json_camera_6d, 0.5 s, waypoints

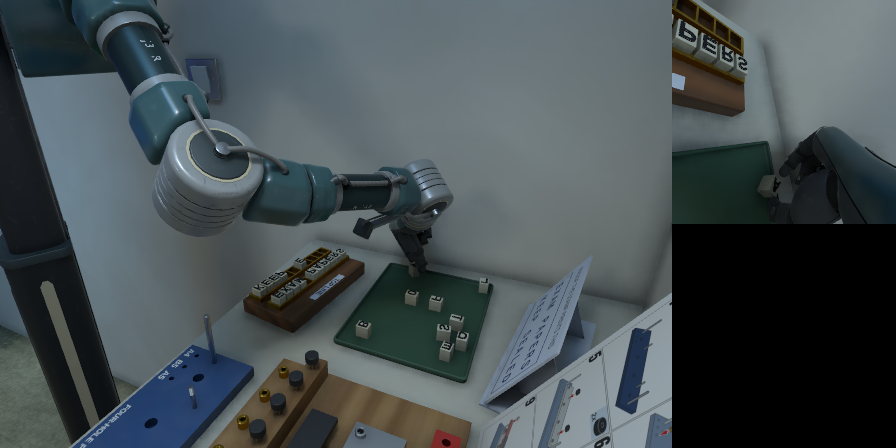R 152 72 819, 34 81 48, -28 -40 87, 15, tips 15 26 124, 15 68 125, 7 43 73, -10 40 66, -21 39 59. Base. Camera 439, -2 -91 -41
{"arm": {"position": [0.152, 0.072, 0.819], "rotation": [-0.897, 0.433, -0.089, -0.280, -0.402, 0.872], "gripper": 0.015, "thumb": [0.015, 0.026, 0.124], "index": [0.015, 0.068, 0.125], "middle": [0.007, 0.043, 0.073], "ring": [-0.010, 0.040, 0.066], "little": [-0.021, 0.039, 0.059]}, "base": [0.000, 0.000, 0.000]}

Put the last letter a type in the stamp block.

{"arm": {"position": [0.151, 0.078, 0.821], "rotation": [-0.897, 0.434, -0.088, -0.280, -0.402, 0.872], "gripper": 0.007, "thumb": [0.015, 0.032, 0.124], "index": [0.015, 0.061, 0.125], "middle": [0.007, 0.043, 0.074], "ring": [-0.010, 0.040, 0.066], "little": [-0.022, 0.039, 0.059]}, "base": [0.000, 0.000, 0.000]}
